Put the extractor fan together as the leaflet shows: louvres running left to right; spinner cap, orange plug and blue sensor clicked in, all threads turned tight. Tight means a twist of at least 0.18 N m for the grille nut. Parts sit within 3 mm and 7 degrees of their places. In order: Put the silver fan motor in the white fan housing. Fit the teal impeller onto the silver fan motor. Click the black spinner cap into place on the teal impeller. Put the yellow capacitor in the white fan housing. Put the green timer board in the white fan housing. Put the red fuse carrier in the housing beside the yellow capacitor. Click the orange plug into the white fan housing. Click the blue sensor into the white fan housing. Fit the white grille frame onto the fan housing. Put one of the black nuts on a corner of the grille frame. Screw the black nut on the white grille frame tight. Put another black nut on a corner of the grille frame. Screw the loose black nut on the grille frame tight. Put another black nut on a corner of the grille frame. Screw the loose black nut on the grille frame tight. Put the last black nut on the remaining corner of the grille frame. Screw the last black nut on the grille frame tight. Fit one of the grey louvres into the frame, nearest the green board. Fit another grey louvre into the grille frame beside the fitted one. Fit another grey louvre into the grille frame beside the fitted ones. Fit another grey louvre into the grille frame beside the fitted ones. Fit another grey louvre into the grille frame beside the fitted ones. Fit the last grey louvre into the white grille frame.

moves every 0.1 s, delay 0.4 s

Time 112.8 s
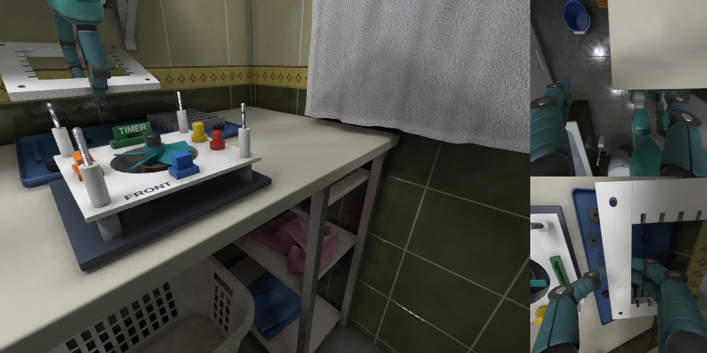C526 R434510349473592528435461565027t500478644i512522646m488522647e523464348 L402502243501600500577499564126t500575645i512426647m488426647e374472179 E460526

R520496483496500496500
R520498482496500496500
R520497483496500496500
R520498483496500496500
R520499482497500496500
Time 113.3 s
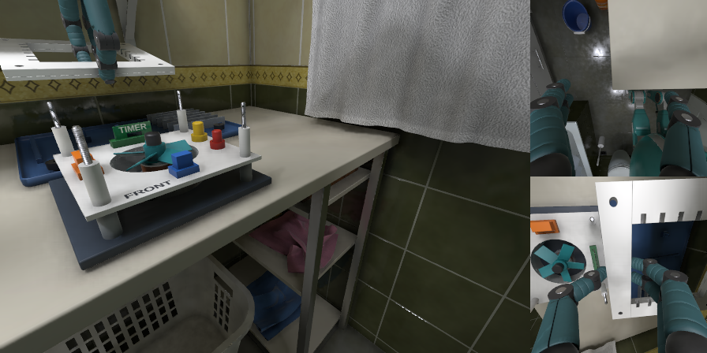C526 R444505340482596519432474569027t500478644i512522646m488522647e527459349 L402502243501600500577499564126t500575645i512426647m488426647e374471179 E460526

R520499482497500497500
R520498482496500497500
R520498482496500497500
R520499483497499497500
R520499483497499497500
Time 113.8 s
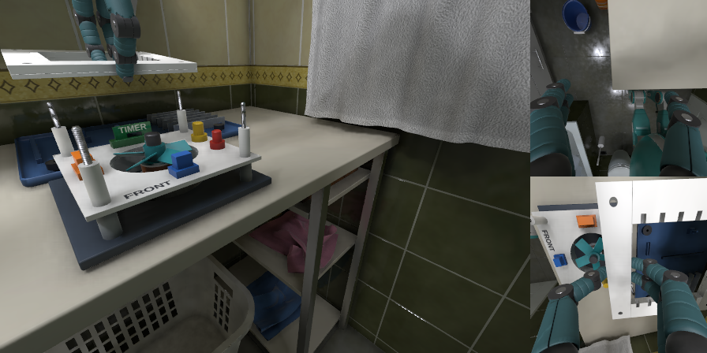C526 R456504331489599512430484570027t500478644i512522646m488522647e531459350 L402502243501600500577499564126t500575645i512426647m488426647e374472179 E460526

R520499482497500497500e508496500
R520499482497500497500e509494500
R519499482497500497500
R517499485498500498500
R513499489498500499500
